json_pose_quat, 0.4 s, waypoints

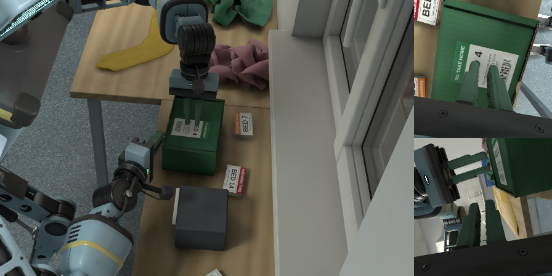R 413 36 125, 34 94 -8, -2 -8 -100, 9. L 487 122 110, 2 -24 -97, -100 9 -4, 13. Base. Camera 500 -869 1070, 2 70 -72, 100 4 6
{"right": {"position": [0.413, 0.036, 0.125], "rotation": [0.668, -0.724, 0.125, -0.120], "gripper": 0.009}, "left": {"position": [0.487, 0.122, 0.110], "rotation": [0.076, 0.668, -0.735, 0.095], "gripper": 0.013}, "base": [0.000, 0.000, 0.000]}

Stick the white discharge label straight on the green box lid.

{"right": {"position": [0.412, 0.029, 0.134], "rotation": [0.668, -0.724, 0.124, -0.120], "gripper": 0.049}, "left": {"position": [0.486, 0.120, 0.106], "rotation": [0.084, 0.665, -0.737, 0.089], "gripper": 0.023}}
